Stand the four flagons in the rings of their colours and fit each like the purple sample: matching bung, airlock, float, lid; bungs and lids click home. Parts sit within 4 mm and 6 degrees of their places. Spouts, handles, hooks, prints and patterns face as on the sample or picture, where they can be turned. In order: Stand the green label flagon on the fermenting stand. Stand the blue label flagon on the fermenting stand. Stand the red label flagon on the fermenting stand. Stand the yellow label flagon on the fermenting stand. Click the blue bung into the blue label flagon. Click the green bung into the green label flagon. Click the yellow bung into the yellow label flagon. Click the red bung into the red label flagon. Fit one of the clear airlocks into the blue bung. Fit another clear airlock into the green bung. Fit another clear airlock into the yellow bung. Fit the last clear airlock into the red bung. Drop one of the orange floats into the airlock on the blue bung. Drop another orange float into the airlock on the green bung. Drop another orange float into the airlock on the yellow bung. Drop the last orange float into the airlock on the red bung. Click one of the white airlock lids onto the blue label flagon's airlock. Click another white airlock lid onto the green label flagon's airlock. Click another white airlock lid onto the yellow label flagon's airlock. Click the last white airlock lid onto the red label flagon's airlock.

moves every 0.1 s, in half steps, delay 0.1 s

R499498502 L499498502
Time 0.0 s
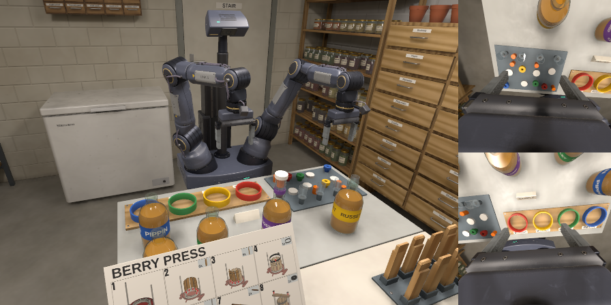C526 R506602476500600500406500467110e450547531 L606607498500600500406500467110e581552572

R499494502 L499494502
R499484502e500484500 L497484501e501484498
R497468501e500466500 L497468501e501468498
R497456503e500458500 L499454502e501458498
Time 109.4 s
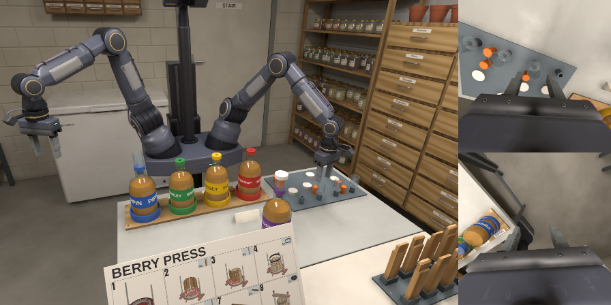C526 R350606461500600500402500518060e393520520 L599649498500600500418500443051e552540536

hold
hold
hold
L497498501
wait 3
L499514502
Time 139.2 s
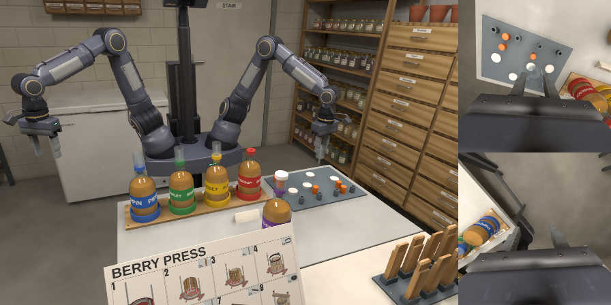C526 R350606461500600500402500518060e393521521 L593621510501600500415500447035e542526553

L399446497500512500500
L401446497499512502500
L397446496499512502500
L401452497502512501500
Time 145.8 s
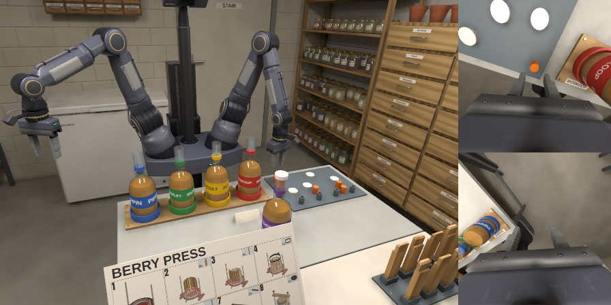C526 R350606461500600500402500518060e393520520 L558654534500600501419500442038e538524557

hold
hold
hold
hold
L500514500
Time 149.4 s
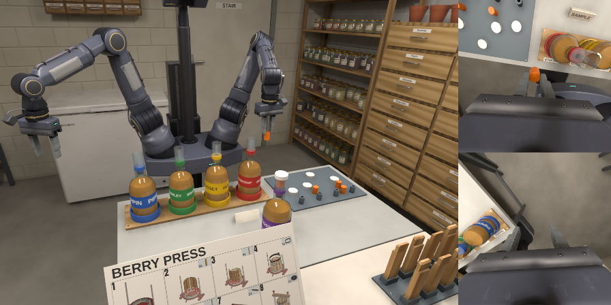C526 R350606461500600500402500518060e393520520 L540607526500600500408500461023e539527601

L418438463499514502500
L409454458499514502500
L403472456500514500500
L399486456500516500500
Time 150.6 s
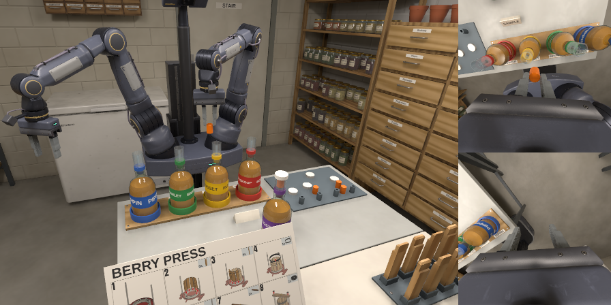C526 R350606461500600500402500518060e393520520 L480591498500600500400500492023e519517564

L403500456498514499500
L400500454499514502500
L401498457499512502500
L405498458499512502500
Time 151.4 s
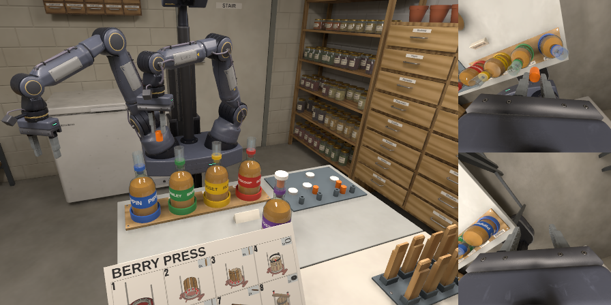C526 R350606461500600500402500518060e393520521 L436591478500600500401500511023e487527537

L436520472499506502500
L461522484499504502500
L483514494
hold
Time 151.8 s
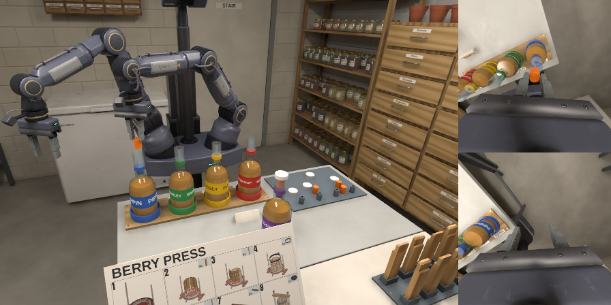C526 R350606461500600500402500518060e393520521 L422595471500600501401500516023e475537528

hold
hold
hold
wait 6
L502514505
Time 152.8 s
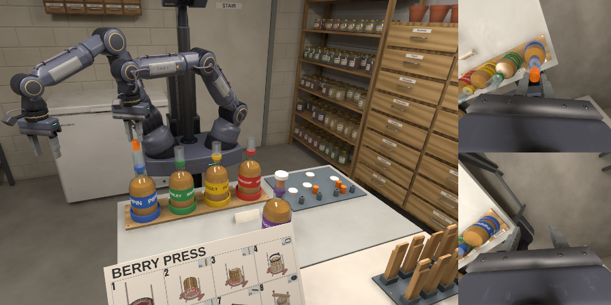C526 R350606461500600500402500518060e393520521 L421596470500600500401500516023e474538528

L500528504
L501532503
L501530503
L503530503
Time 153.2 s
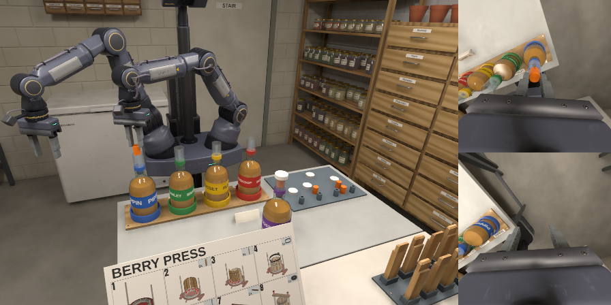C526 R350606461500600500402500518060e393520521 L421601471500600500401500516023e474538528

L503526503
L501516503
L501506503498500499513
L501502503
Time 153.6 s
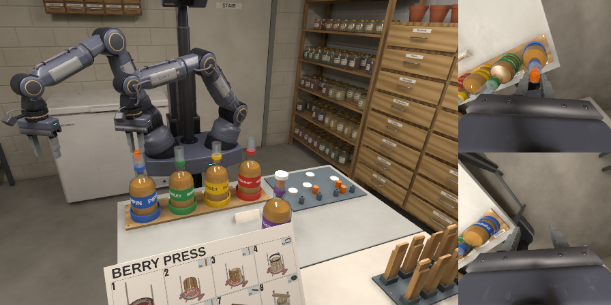C526 R350606461500600500402500518060e393520521 L421606471500600500401500516023e474538527

hold
hold
hold
hold
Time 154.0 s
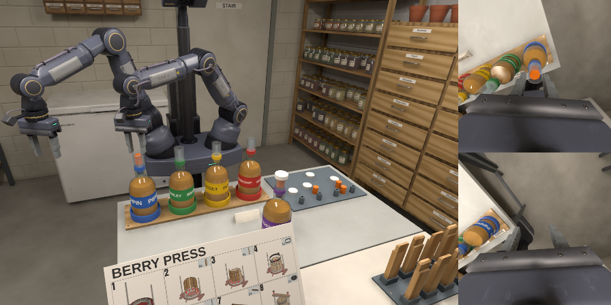C526 R350606461500600500402500518060e393520521 L421607471501600500401501516036e474538528

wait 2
L511478506
L526460510499498502500
L558458515499494502500
L590470523500490500500
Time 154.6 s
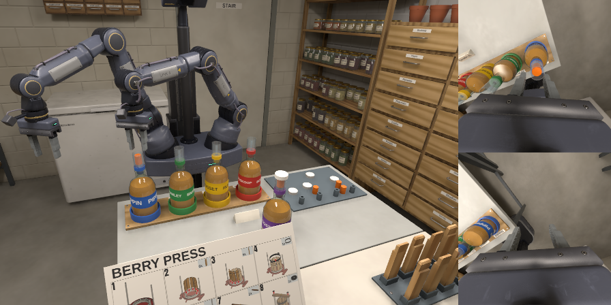C526 R350606461500600500402500518060e393520521 L423603471500600499401500516036e476536529

L604482524500490500500
L608490525500490500500
L609492528501488498500
L607492527501488498500
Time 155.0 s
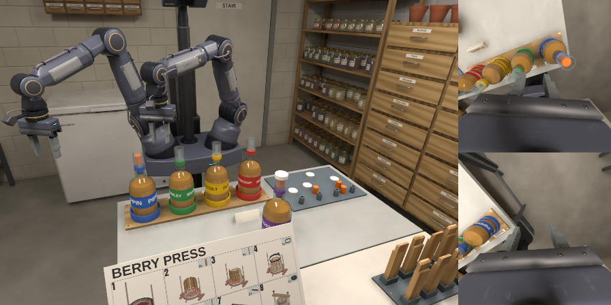C526 R350606461500600500402500518060e393520520 L447598476500600499400500507036e496524540

L607492527500486500500
L610494526500486500500
L610494526500486500500
L610496526501486498500
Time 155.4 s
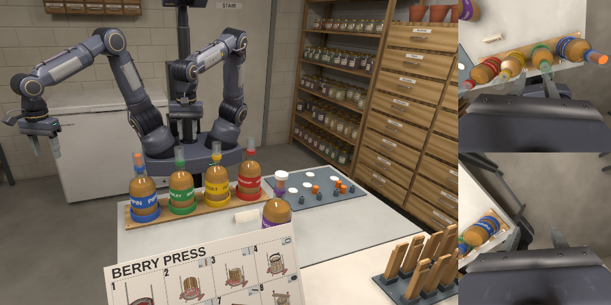C526 R350606461500600500402500518060e393520520 L467597481500600499400500499036e507520547

L607504527503486499500
L605514526500486500500
L605524526500486500500
L605532526500484500500
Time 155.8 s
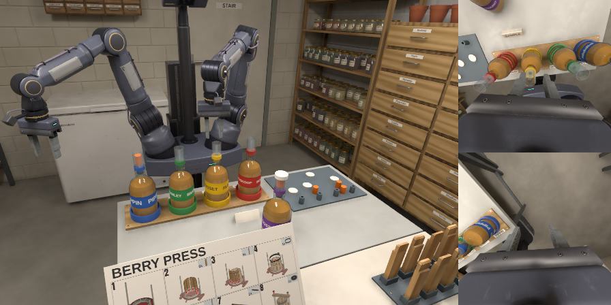C526 R350606461500600500402500518060e393520520 L493599487500600499401500487036e521518559

L600538524500484500500
L600544524501484498500
L600546524501486498500
L598544523500486500500
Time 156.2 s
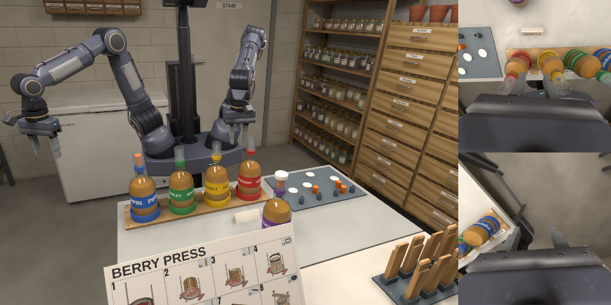C526 R350606461500600500402500518060e393520520 L515608492500600500403500475036e527519563

L599546526500484500500
L599546526498484499503
L596546523499486497500
L598546523501486498500
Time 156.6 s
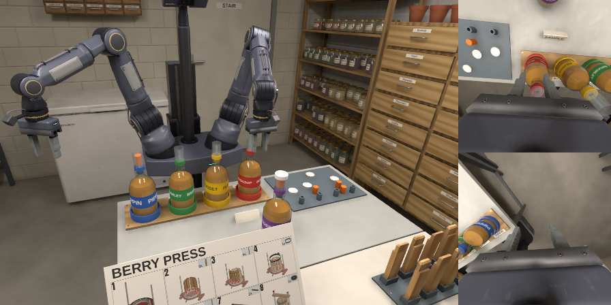C526 R350606461500600500402500518060e393520520 L533617496499600500406499466036e530520564

L596546523500486500500e509508476
L596544523500486500500
L598546523501486498500
L596544523498486499500
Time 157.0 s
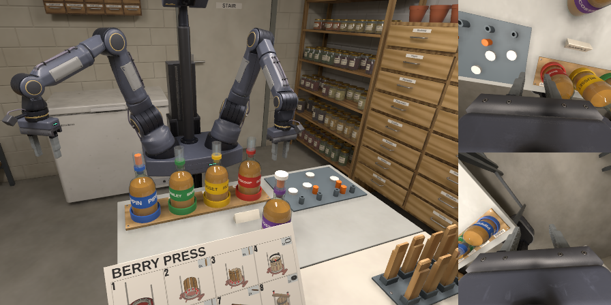C526 R350606461500600500402500518060e393520520 L557628501500600500411500455039e534522557

L595544525498488499500
L597546525501488498500
L596548523501488498500
L594548522498488499500
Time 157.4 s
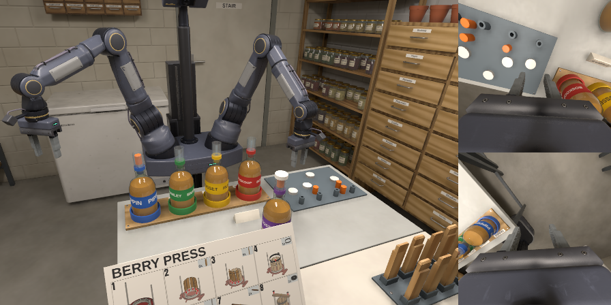C526 R350606461500600500402500518060e393520520 L576637505500600500415500448039e540526551

L589550520498490499500
L578554518500490500500
L553554513
L523546506499496497500
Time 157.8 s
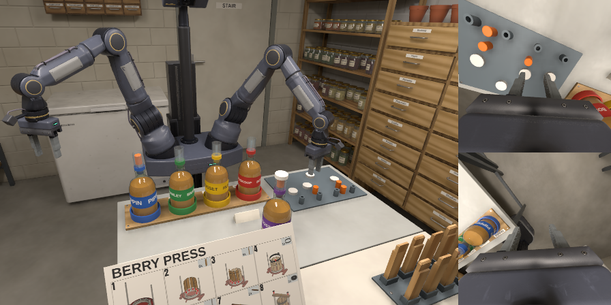C526 R350606461500600500402500518060e393520520 L596650510500600500420500440039e553537543

L505526504
L501506503
L499500502500500500500
hold
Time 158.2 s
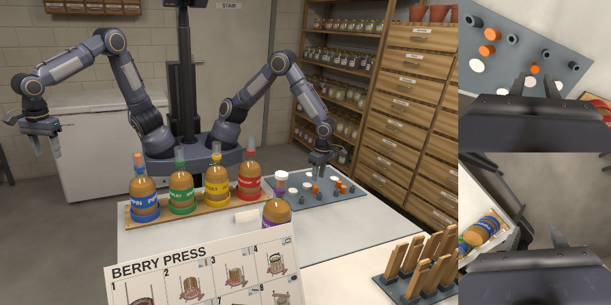C526 R350606461500600500402500518060e393520521 L598655510501600500420500439039e554539541

L499502502
L501514503
L501528503
L501538503
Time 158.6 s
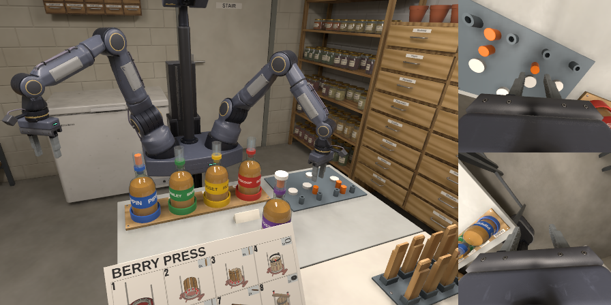C526 R350606461500600500402500518060e393520521 L598657510500600500420500439039e555540541

L501540503
L499536504
L499524502
L499512502
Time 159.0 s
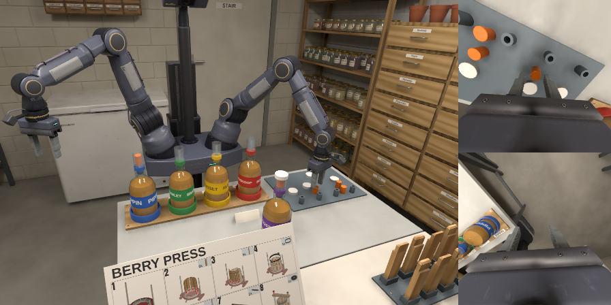C526 R350606461500600500402500518060e393520520 L598666511500600500420500439039e559545537

hold
hold
L499498502500500500481
hold
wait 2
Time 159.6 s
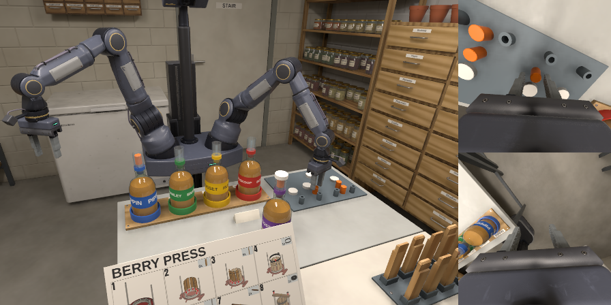C526 R350606461500600500402500518060e393520521 L598667511500600500420500439039e559545537

hold
hold
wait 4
L498500499
hold
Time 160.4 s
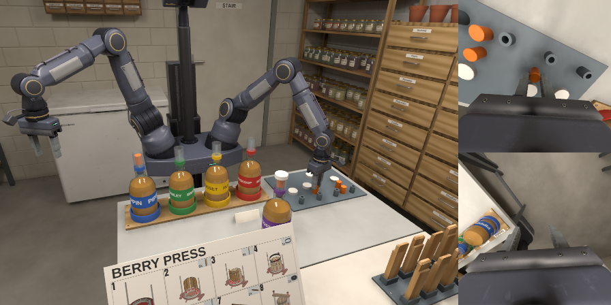C526 R350606461500600500402500518060e393520520 L598667511500600500420500439023e559545537

hold
hold
L496474500500502500500
L487448500
L467426496500506500500
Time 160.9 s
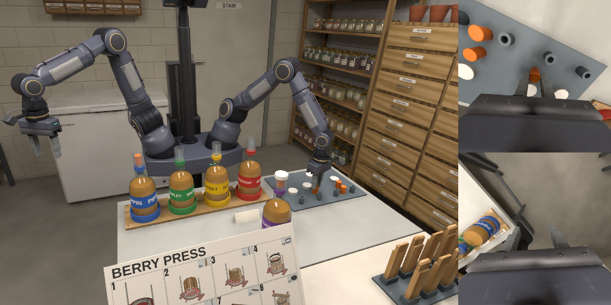C526 R350606461500600500402500518060e393520521 L598663510501600500420500440023e556542539

L446416491500510500500
L433414490500510500500
L426416487499510502500
L424418487501512503500
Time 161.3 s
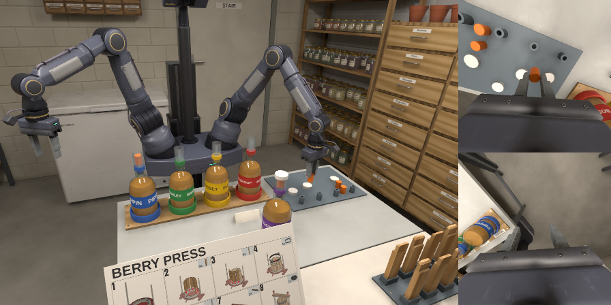C526 R350606461500600500402500518060e393520521 L588648508501600500417501445023e548532545

L422418486502514501500
L424420487500514500500
L424420487500514500500
L424420487499514502500
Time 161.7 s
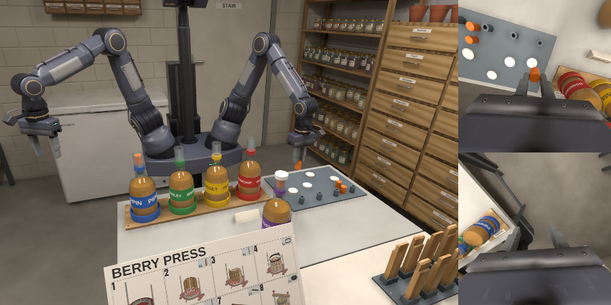C526 R350606461500600500402500518060e393520520 L571630505501600500412500453023e537523557

L424418487499514502500
L422418486502514501500
L422422486502514501500
L418426485500516500500
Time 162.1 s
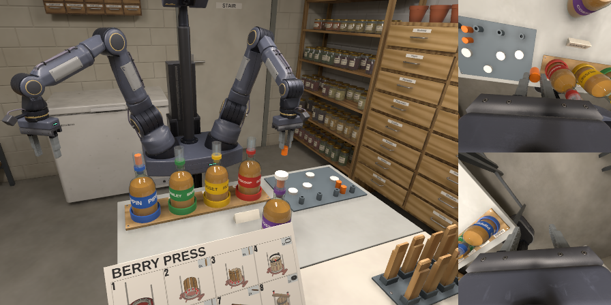C526 R350606461500600500402500518060e393520520 L555613502500600500407500462023e533520569

L416432486499516502500
L407440485499516502500
L404448484500514500500
L398458481500514500500
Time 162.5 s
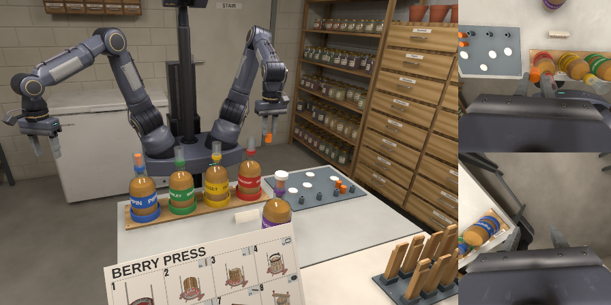C526 R350606461500600500402500518060e393520520 L536598498500600500404500473023e532520574

L396470481499514502500
L394482482499516502500
L390488481500516500500
L388494480500514500500e461494456
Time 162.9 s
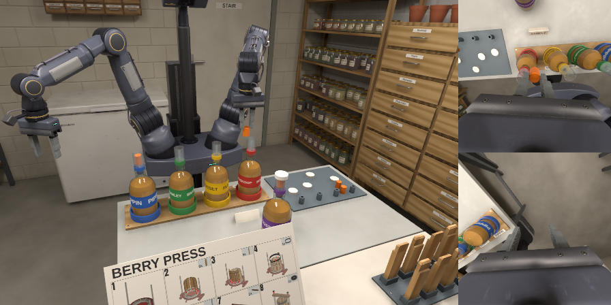C526 R350606461500600500402500518060e393520520 L511591493500600500401500486023e527519567

L390498481499514502500
L390500481499514502500
L392500481499512502500
L392500481499512502500
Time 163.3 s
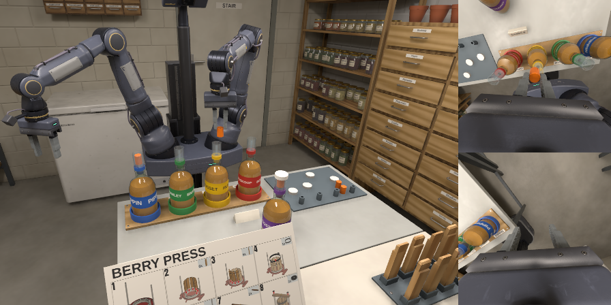C526 R350606461500600500402500518060e393520520 L490591489501600500400501495023e520518560

L392502481500512500500
L394506482500512500500
L402512483499510502500
L426520487499508502500
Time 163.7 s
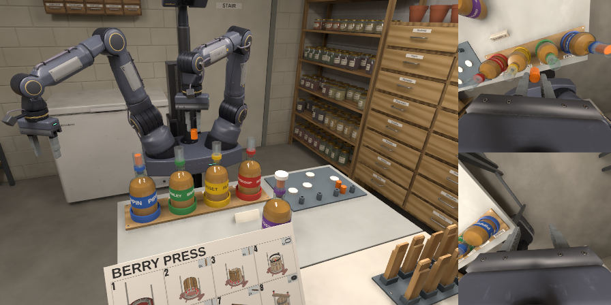C526 R350606461500600500402500518060e393520520 L466592484501600500400501503023e508520549

L455524494499506502500
L483514500
hold
L501498503
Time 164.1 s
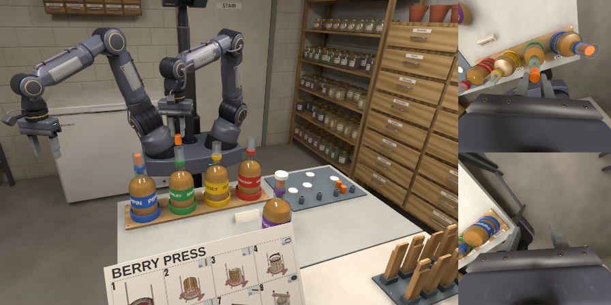C526 R350606461500600500402500518060e393520521 L455596482500600500400500508023e501522544

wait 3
L503500503
hold
L503498503
hold
hold
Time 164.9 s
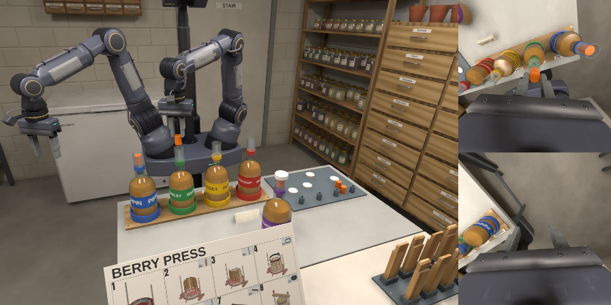C526 R350606461500600500402500518060e393520520 L455596482500600500400500508023e501522544

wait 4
L503514503
L503530503
L501534503
L501532503
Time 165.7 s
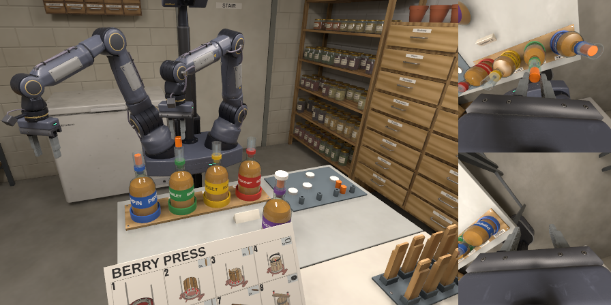C526 R350606461500600500402500518060e393520520 L455600482500600500400500508023e501522543

L501528503
L501526503
L501516503
L501508503498500499513
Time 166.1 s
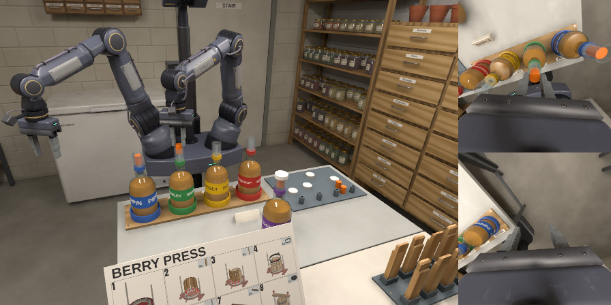C526 R350606461500600500402500518060e393520520 L455606482500600500400500508023e501523542

hold
L500498504500500500500
L501498503
hold
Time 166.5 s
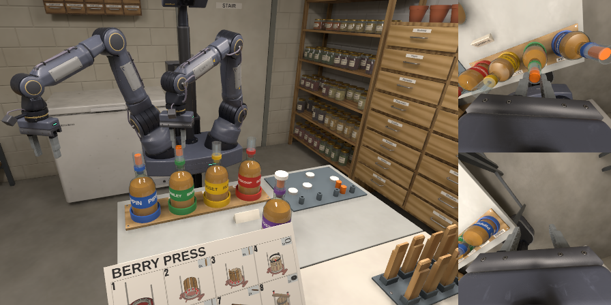C526 R350606461500600500402500518060e393520520 L455607482500600500400500508023e500523542

hold
hold
hold
hold
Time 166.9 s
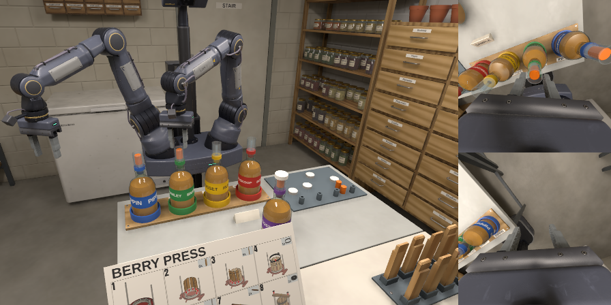C526 R350606461500600500402500518060e393520520 L455607482500600500400500508036e500523541

hold
hold
L511476504500498500500
L525456507
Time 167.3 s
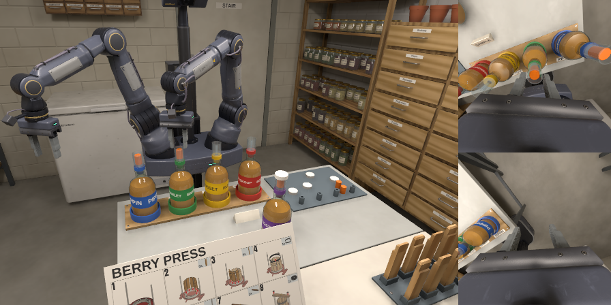C526 R350606461500600500402500518060e393520520 L455606482500600500400500508036e500523541

L559456513500494500500
L589468518500490500500
L610478519500488500500
L614486521500488500500
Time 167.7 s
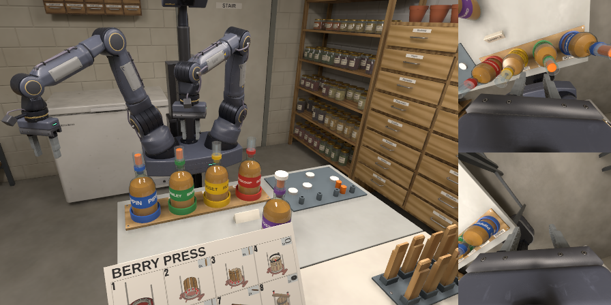C526 R350606461500600500402500518060e393520520 L470598485500600500400500502036e508520548

L612498520500488500500
L612508520500488500500
L609520521501486498500
L609530521501486498500
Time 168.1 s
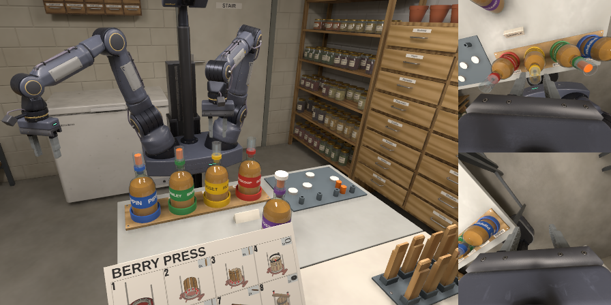C526 R350606461500600500402500518060e393520520 L496599489500600500400500492036e522518560

L609536521500486500500
L606536520500484500500
L606536520498484499500
L604538519499486497500
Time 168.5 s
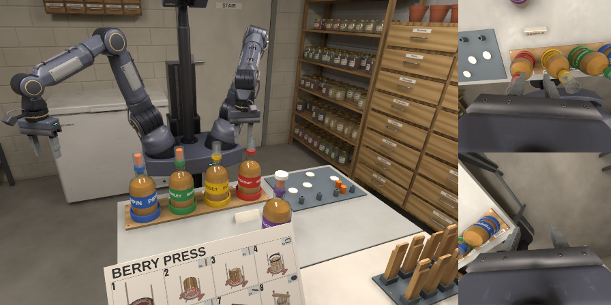C526 R350606461500600500402500518060e393520520 L516606492500600500402500482036e527519564

L608538521501484498500
L608538521500484500500
L604538519500486500500
L606538520500484500500
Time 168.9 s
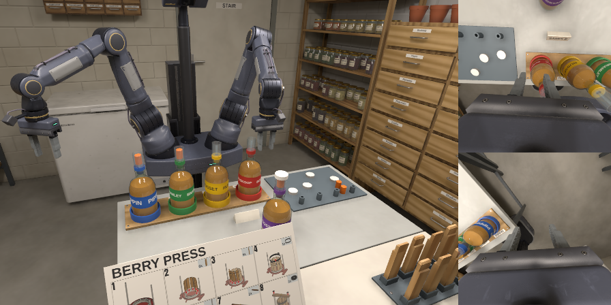C526 R350606461500600500402500518060e393520520 L542616497500600500405500470036e532520565

L606538520499484497500e509506476
L604536519499484497500
L606536520500484500500
L608538519500484500500
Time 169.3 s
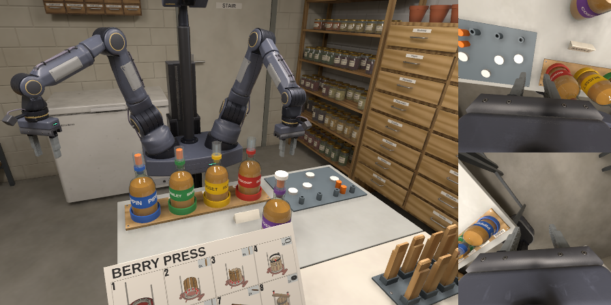C526 R350606461500600500402500518060e393520520 L562623500500600500409500460036e534521561

L606538518499486497500
L604538519499486497500
L606538520500484500500
L604538519500486500500
